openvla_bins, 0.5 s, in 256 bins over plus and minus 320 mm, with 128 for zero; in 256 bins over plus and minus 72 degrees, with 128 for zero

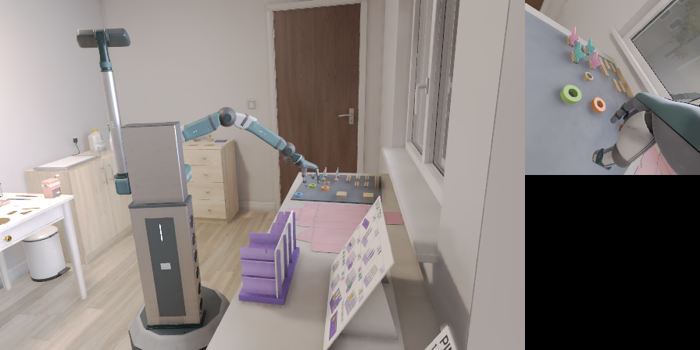R 271 41 1966, 18 97 17, 94 -22 25, 36, tips 15 11 124, 15 82 126, 7 43 74. Base. Camera 669, -5 -96 -28

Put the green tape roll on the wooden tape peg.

128 128 128 128 128 128 97 128 128 128 128 128 128 128 128 128 167 128 126
